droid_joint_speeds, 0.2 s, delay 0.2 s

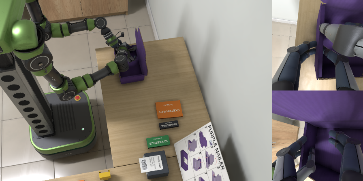R joints -18 4 88 67 -60 71, 560 66 841, 47 44 -76, 19 -89 -40, 59, tips 0 -39 146, 12 38 147, -12 38 147. L joints -3 -8 104 48 -71 74, 517 110 814, 50 -11 -86, -6 -99 9, 3, tips 0 11 144, 12 -9 144, -12 -9 145. Torso joints 636. Base. Camera 285 -1038 2434, 13 46 -88, 97 -24 2

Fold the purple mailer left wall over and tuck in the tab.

[0.00, -0.01, 0.25, -0.11, -0.12, 0.23, 0.72, 0.000, -0.008, 0.001, 0.000, 0.000, 0.000, 0.000, 0.000, 0.000, 0.00, -0.01, 0.01, 0.00, 0.00, 0.00, 1.00, 0.000, -0.005, -0.001, 0.000, 0.000, 0.000, 0.000, 0.000, 0.000, 0.002, 0.000, 0.000, 0.00]
